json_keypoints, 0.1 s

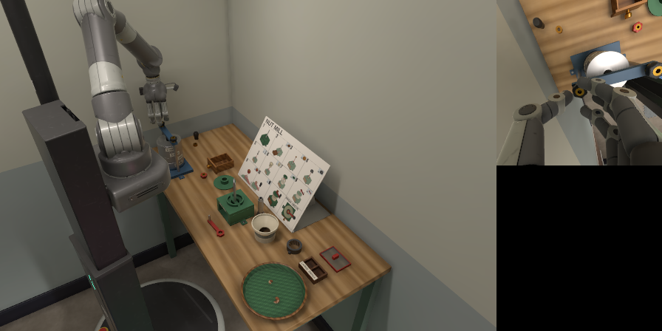R 401 442 1026, 0 0 -100, -50 -87 0, 35, tips 0 -24 175, 30 5 174, 0 34 179, -30 14 176. Camera -253 -948 1863, 52 61 -60, 76 -65 -1
{"arm": {"points": [401.0, 441.9, 1145.9, 414.3, 466.2, 1026.0, 386.9, 418.7, 1025.9], "thumb": [0.0, -23.8, 174.7], "index": [30.3, 4.7, 174.0], "middle": [0.0, 34.3, 178.9], "ring": [-30.3, 13.5, 176.2]}}

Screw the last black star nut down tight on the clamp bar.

{"arm": {"points": [401.4, 440.9, 1185.7, 425.2, 483.8, 1065.7, 376.4, 398.6, 1065.8], "thumb": [0.0, -49.8, 175.8], "index": [30.3, 40.7, 178.0], "middle": [0.0, 55.3, 177.9], "ring": [-30.3, 42.5, 178.2]}}
